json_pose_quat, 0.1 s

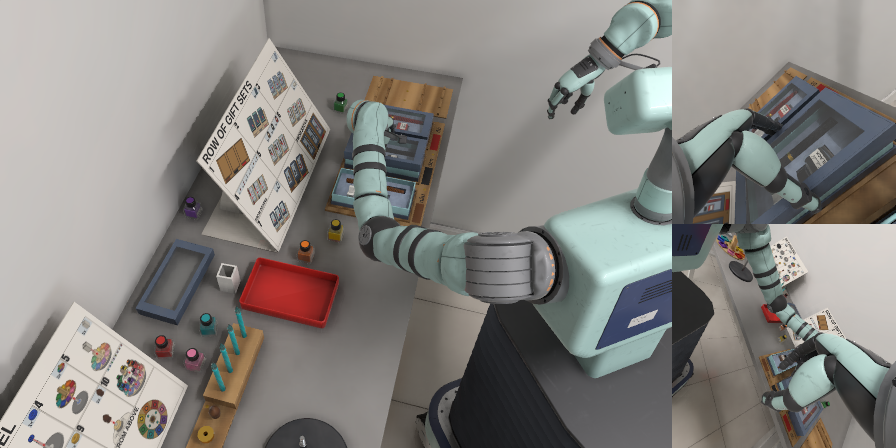R 359 -78 328, 0 0 -100, 9 100 0, 23, tips 12 15 105, 13 64 106, 5 36 62. L 631 167 64, -5 -9 -99, -82 58 -1, 81, tips 13 13 102, 18 -90 104, 3 -90 105. Base. Camera -332 653 1142, 57 -21 -79, -35 -94 0
{"right": {"position": [0.359, -0.078, 0.328], "rotation": [0.001, -0.043, -0.999, -0.001], "gripper": 0.023, "thumb": [0.012, 0.015, 0.105], "index": [0.013, 0.064, 0.106], "middle": [0.005, 0.036, 0.062]}, "left": {"position": [0.631, 0.167, 0.064], "rotation": [0.042, 0.458, -0.888, 0.030], "gripper": 0.081, "thumb": [0.013, 0.013, 0.102], "index": [0.018, -0.090, 0.104], "middle": [0.003, -0.090, 0.105]}, "base": [0.000, 0.000, 0.000]}

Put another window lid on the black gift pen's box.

{"right": {"thumb": [0.013, 0.014, 0.105]}, "left": {"position": [0.631, 0.168, 0.061], "rotation": [0.034, 0.457, -0.888, 0.040], "gripper": 0.075, "thumb": [0.013, 0.003, 0.105], "index": [0.018, -0.081, 0.106], "middle": [0.004, -0.088, 0.105]}}
